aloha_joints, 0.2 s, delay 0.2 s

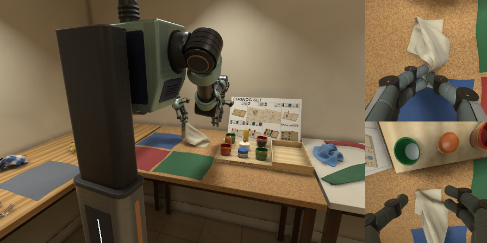R joints 43 -13 64 -6 -104 -171, 632 -117 160, 6 6 -100, -100 4 -6, 55, tips 0 -36 145, 12 36 146, -12 36 147. L joints 38 -8 68 10 -100 7, 626 101 144, 10 -30 -95, -100 -1 -10, 0, tips 0 8 146, 12 -5 148, -12 -5 146. Torso joints 785. Base. Camera -524 -468 510, 86 43 -28, 44 -90 -2
[0.671, -0.145, 1.195, 0.182, -1.740, 0.123, 0.00, 0.000, 0.008, 0.146, 0.012, -0.005, 0.148, -0.012, -0.005, 0.146, 0.754, -0.220, 1.121, -0.112, -1.809, -2.991, 0.43, 0.000, -0.036, 0.145, 0.012, 0.036, 0.146, -0.012, 0.036, 0.147, 0.785, 0.000, 0.000, 0.000]

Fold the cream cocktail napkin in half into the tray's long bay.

[0.699, -0.150, 1.249, 0.182, -1.820, 0.144, 0.00, 0.000, -0.001, 0.142, 0.012, 0.004, 0.144, -0.012, 0.001, 0.144, 0.758, -0.223, 1.131, -0.114, -1.824, -2.991, 0.43, 0.000, -0.036, 0.145, 0.012, 0.036, 0.146, -0.012, 0.036, 0.146, 0.754, 0.000, 0.000, 0.000]
